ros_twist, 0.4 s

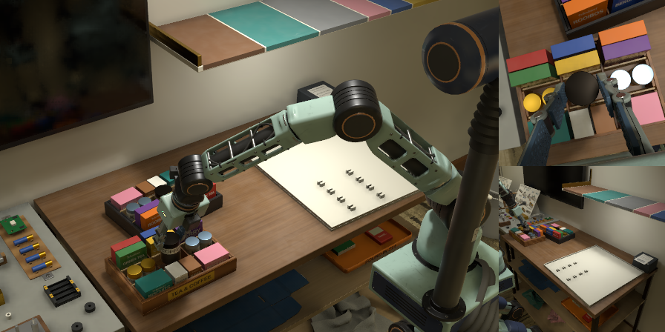R 459 472 111, 43 0 -90, 1 -100 1, 48. Base. Camera -628 1072 1163, 66 -50 -56, -59 -81 3

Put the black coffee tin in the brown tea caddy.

twist: {linear: {x: 0.002, y: -0.001, z: -0.080}, angular: {x: 0.00, y: 0.00, z: 0.00}}
gripper: {position: 0.044}
cmd_vel: {linear: {x: 0.000, y: 0.000}, angular: {z: 0.000}}
